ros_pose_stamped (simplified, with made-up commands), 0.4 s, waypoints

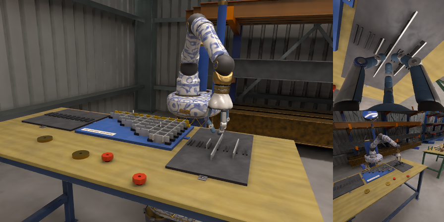R 528 270 929, 0 -1 -100, 0 100 -1, 16, tips 0 -16 147, 14 8 146, -14 8 146. Base. Camera 1400 398 1207, -90 -36 -23, -38 93 3
pose: {position: {x: 0.5276, y: 0.2698, z: 0.9293}, orientation: {x: -0.002, y: -1.000, z: 0.005, w: 0.001}}
gripper: {position: 0.0163}
thumb: {thumb_x: 0.0000, thumb_y: -0.0162, thumb_z: 0.1466}
index: {index_x: 0.0137, index_y: 0.0079, index_z: 0.1464}
middle: {middle_x: -0.0143, middle_y: 0.0081, middle_z: 0.1463}
base: {forward: 0.0000, left: 0.0000, turn_left: 0.000}

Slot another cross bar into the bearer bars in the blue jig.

pose: {position: {x: 0.5343, y: 0.2784, z: 0.9088}, orientation: {x: -0.005, y: -1.000, z: 0.001, w: -0.001}}
gripper: {position: 0.0166}
thumb: {thumb_x: 0.0000, thumb_y: -0.0161, thumb_z: 0.1465}
index: {index_x: 0.0139, index_y: 0.0081, index_z: 0.1466}
middle: {middle_x: -0.0146, middle_y: 0.0084, middle_z: 0.1464}
base: {forward: 0.0000, left: 0.0007, turn_left: 0.000}
